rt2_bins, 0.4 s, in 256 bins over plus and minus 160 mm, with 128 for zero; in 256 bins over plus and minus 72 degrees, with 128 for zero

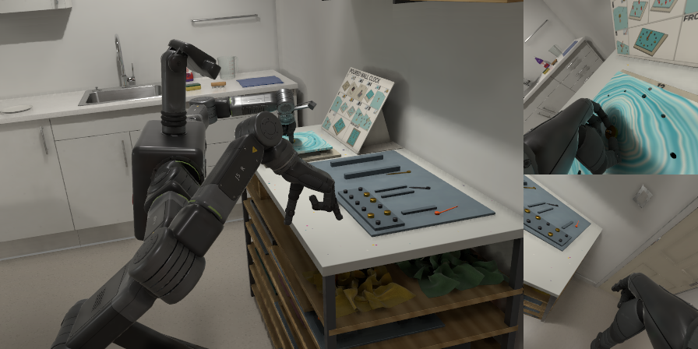R 339 -338 186, 0 1 -100, 100 0 0, 65, tips 15 -9 124, 15 99 126, 7 44 74, -10 40 66, -21 39 60. L 425 651 37, 0 0 -100, -15 -99 0, 9, tips 18 -29 107, 18 -63 108, 7 -44 64, -10 -41 57, -21 -40 52. Base. Camera 181 -1267 645, 6 93 -36, 99 -9 -7

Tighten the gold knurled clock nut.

0 128 128 128 128 128 128 83 128 128 128 128 128 128 128 128 128 128 128 128 128 128 128 129 129 128 128 128 53 255 128 128 128 128 128 128 128 127 127 127 127 127 127 127 127 128 128 128
